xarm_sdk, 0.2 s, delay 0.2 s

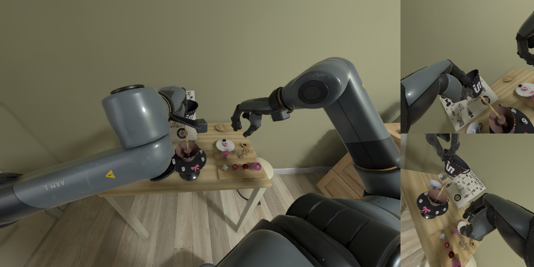R 336 -358 1041, 13 0 -99, 99 1 13, 19, tips 17 29 123, 25 65 125, 6 65 125, -13 40 66. L 446 -198 1097, 40 -32 -85, -68 52 -52, 0, tips 16 -41 123, 24 -55 125, 6 -55 124, -14 -43 56. Base. Head -34 39. Camera 122 -48 1305, 65 -44 -62, -56 -83 0
right.set_servo_cartesian([336.1, -357.6, 1040.6, 172.6, 0.1, 90.8])
right.set_gripper_position(170)
right.move_thumb(16.6, 29.2, 123.3)
right.move_index(25.1, 65.0, 124.7)
right.move_middle(5.6, 64.6, 124.6)
right.move_ring(-13.1, 40.1, 66.4)
left.set_servo_cartesian([446.0, -197.9, 1096.9, -148.7, -0.4, -128.1])
left.set_gripper_position(0)
left.move_thumb(16.2, -41.1, 122.7)
left.move_index(24.2, -54.7, 124.6)
left.move_middle(5.6, -54.7, 123.8)
left.move_ring(-13.5, -42.7, 56.4)
base.move(0.0, 0.0, 0.0)
head.move(-33.9, 38.6)

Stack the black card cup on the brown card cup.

right.set_servo_cartesian([336.0, -357.9, 1040.7, 172.6, 0.1, 90.8])
right.move_thumb(16.7, 29.6, 123.3)
right.move_index(25.1, 65.1, 124.7)
right.move_middle(5.6, 64.0, 124.6)
right.move_ring(-13.3, 40.1, 66.1)
left.set_servo_cartesian([447.4, -198.0, 1089.8, -148.5, -0.7, -129.4])
left.move_thumb(23.3, -77.6, 100.9)
left.move_index(22.2, -32.7, 112.6)
left.move_middle(5.6, -36.5, 112.8)
left.move_ring(-13.4, -42.7, 56.3)
